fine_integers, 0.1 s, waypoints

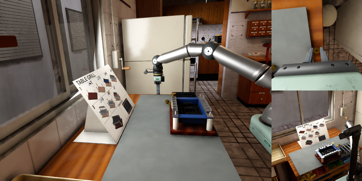R 631 -369 27, 0 0 -100, 0 -100 0, 22. Base. Camera 568 865 410, 17 -94 -29, -98 -17 -5
63100,-36859,2677,31404,65,-36,2241,0,0,0

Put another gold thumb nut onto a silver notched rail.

63103,-36865,4896,31428,-74,-8,1243,33,-1,0
